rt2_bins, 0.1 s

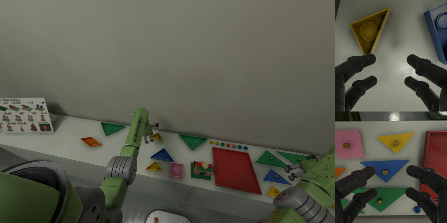R 417 -600 175, 1 0 -100, -1 100 0, 43, tips 19 -30 147, 18 29 146, -18 29 146, -18 -29 146. L 550 231 91, 3 -9 -100, -93 -36 1, 43, tips 19 29 146, 18 -29 146, -18 -29 146, -18 29 147. Base. Camera 114 13 816, 71 13 -70, 18 -98 0

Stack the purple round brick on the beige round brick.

0 128 128 128 128 128 128 167 128 128 128 128 128 128 128 128 128 128 128 128 135 148 124 127 126 143 169 128 128 128 128 128 128 128 128 128 128 128 128 128 128 128
